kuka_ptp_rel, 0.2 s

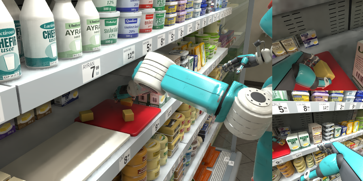R joints 63 46 -37 101 -100 61 -118, 407 -80 150, 0 82 -57, 100 0 -1, 63, tips 10 -8 81, 14 69 82, 3 70 83, -8 70 80, -19 69 68. L joints -66 137 38 77 44 -33 142, 509 269 54, 59 -27 -76, -55 -83 -13, 35, tips 9 -4 82, 14 -48 83, 3 -49 82, -8 -50 80, -18 -55 72. Torso joints 590. Camera -401 533 421, 89 -30 -34, -32 -95 0

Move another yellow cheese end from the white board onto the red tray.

R: PTP_REL {A1 -0.14, A2 0.04, A3 0.00, A4 0.05, A5 -0.03, A6 -0.11, A7 -0.04}
L: PTP_REL {A1 -0.10, A2 4.66, A3 -7.71, A4 -2.07, A5 -3.38, A6 4.20, A7 10.28}
L: GRIP(20.7)
L: SET_thumb({thumb_x 1.4, thumb_y 0.5, thumb_z -0.1})
L: SET_little({little_x 0.0, little_y 1.0, little_z 0.0})
